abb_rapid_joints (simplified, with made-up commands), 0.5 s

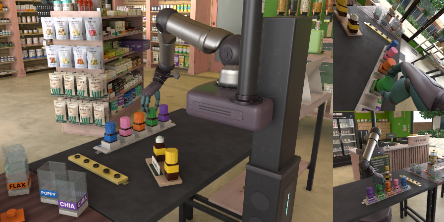R joints 9 75 -34 65 -110 -80 37, 578 -146 113, 0 0 -100, 12 99 0, 36, tips 15 21 124, 24 72 125, 7 72 125, -10 41 65, -22 39 58. Torso joints 832. Base. Camera -442 946 582, 62 -73 -30, -76 -65 0
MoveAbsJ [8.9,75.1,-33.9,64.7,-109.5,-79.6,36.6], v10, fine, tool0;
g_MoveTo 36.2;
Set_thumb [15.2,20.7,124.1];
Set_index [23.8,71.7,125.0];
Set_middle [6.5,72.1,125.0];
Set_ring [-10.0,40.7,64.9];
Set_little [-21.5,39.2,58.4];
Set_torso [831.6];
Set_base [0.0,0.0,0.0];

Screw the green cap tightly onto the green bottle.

MoveAbsJ [1.8,62.8,-29.6,96.4,-68.3,-41.2,55.8], v300, fine, tool0;
g_MoveTo 19.6;
Set_thumb [17.1,38.7,120.1];
Set_index [22.9,63.2,123.5];
Set_middle [5.5,63.6,122.5];
Set_ring [-9.9,40.6,59.1];
Set_little [-20.7,40.0,54.4];
Set_base [-0.1,0.0,0.0];
